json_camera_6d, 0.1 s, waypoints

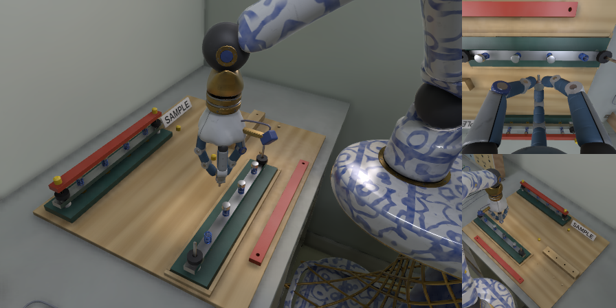R -22 36 660, -6 79 61, -82 31 -48, 11, tips 0 -14 145, 12 7 146, -12 7 146. Base. Camera 564, 6 -79 -61
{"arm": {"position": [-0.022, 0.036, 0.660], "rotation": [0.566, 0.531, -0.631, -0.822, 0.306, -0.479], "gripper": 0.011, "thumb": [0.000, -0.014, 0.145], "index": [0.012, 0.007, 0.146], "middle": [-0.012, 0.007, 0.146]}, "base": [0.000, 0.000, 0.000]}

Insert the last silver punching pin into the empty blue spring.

{"arm": {"position": [-0.035, 0.085, 0.608], "rotation": [0.567, 0.531, -0.629, -0.821, 0.304, -0.483], "gripper": 0.000, "thumb": [0.000, -0.003, 0.140], "index": [-0.003, -0.002, 0.137], "middle": [0.003, -0.001, 0.137]}, "base": [0.000, 0.000, 0.000]}
